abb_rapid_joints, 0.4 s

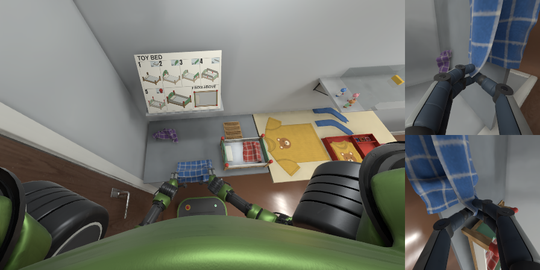R joints -46 -22 87 -7 -56 50, 339 -72 83, 77 4 -63, 63 -3 77, 0, tips 0 -3 146, 12 8 147, -12 9 148. L joints -25 -29 91 -5 -52 25, 330 160 84, 77 -3 -63, -63 3 -78, 0, tips 0 4 145, 12 -4 147, -12 -1 146. Torso joints 837. Base. Camera 95 -4 1064, 47 -3 -88, -6 -100 0
T_ROB_R: MoveAbsJ [-46.5,-21.9,87.1,-7.0,-55.8,49.6], vmax, fine, tool0;
T_ROB_R: g_MoveTo 0.0;
T_ROB_R: Set_thumb [0.0,-2.7,145.6];
T_ROB_R: Set_index [11.5,7.8,147.3];
T_ROB_R: Set_middle [-11.5,9.3,147.6];
T_ROB_L: MoveAbsJ [-24.6,-29.3,91.4,-5.2,-52.2,25.2], vmax, fine, tool0;
T_ROB_L: g_MoveTo 0.0;
T_ROB_L: Set_thumb [0.0,3.9,145.1];
T_ROB_L: Set_index [11.5,-4.0,147.4];
T_ROB_L: Set_middle [-11.5,-0.7,145.8];
Set_torso [836.5];
Set_base [0.0,0.0,0.0];

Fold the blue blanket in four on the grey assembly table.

T_ROB_R: MoveAbsJ [-53.9,-21.2,79.2,-10.8,-48.9,60.0], vmax, fine, tool0;
T_ROB_R: Set_thumb [0.0,14.3,135.8];
T_ROB_R: Set_index [11.5,-6.4,141.2];
T_ROB_R: Set_middle [-11.5,-6.6,140.7];
T_ROB_L: MoveAbsJ [-31.4,-29.2,83.6,-8.8,-43.8,35.0], vmax, fine, tool0;
T_ROB_L: Set_thumb [0.0,-12.4,136.1];
T_ROB_L: Set_index [11.5,11.2,140.0];
T_ROB_L: Set_middle [-11.5,11.1,139.8];
